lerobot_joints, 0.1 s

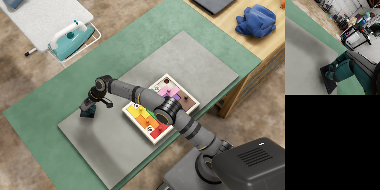R joints -10 62 10 47 27 53 -70, 620 238 63, 0 0 -100, 34 94 0, 4, tips 13 27 104, 14 50 105, 6 37 56. Torso joints 564. Base. Camera 4 401 1323, 36 -29 -89, -66 -75 -3
{"j1.pos": -9.6, "j2.pos": 62.2, "j3.pos": 10.3, "j4.pos": 47.0, "j5.pos": 27.1, "j6.pos": 52.9, "j7.pos": -70.2, "grip.pos": 5, "thumb_x.pos": 12.9, "thumb_y.pos": 26.6, "thumb_z.pos": 103.9, "index_x.pos": 13.6, "index_y.pos": 49.7, "index_z.pos": 105.0, "middle_x.pos": 5.7, "middle_y.pos": 36.7, "middle_z.pos": 56.1, "t1.pos": 564.3, "forward.pos": 0.0, "left.pos": 0.0, "turn_left.pos": 0.0}

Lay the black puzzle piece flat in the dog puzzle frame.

{"j1.pos": -1.1, "j2.pos": 51.5, "j3.pos": 12.4, "j4.pos": 62.0, "j5.pos": 28.9, "j6.pos": 52.4, "j7.pos": -77.4, "grip.pos": 0, "thumb_x.pos": 14.1, "thumb_y.pos": 37.7, "thumb_z.pos": 100.9, "index_x.pos": 15.2, "index_y.pos": 38.8, "index_z.pos": 101.0, "middle_x.pos": 5.8, "middle_y.pos": 36.7, "middle_z.pos": 55.1, "t1.pos": 564.3, "forward.pos": 0.0, "left.pos": 0.2, "turn_left.pos": 0.0}
